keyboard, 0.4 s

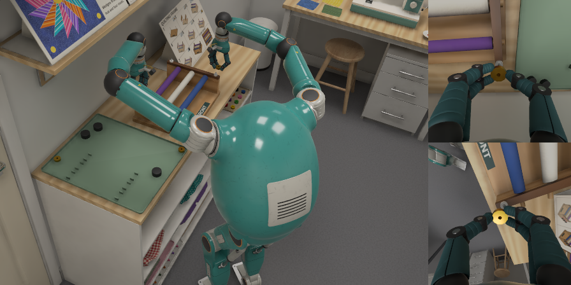R 124 1223 1753, 1 100 -1, -77 1 64, 18, tips 0 -19 145, 12 15 146, -12 17 147. L -221 1225 1548, 0 100 0, -48 0 -88, 17, tips 0 18 145, 12 -17 147, -12 -16 146. Base. Camera 1403, 6 70 71, 100 -8 0

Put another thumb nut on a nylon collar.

R> a8 f1 w2 q6 x15 L> x15
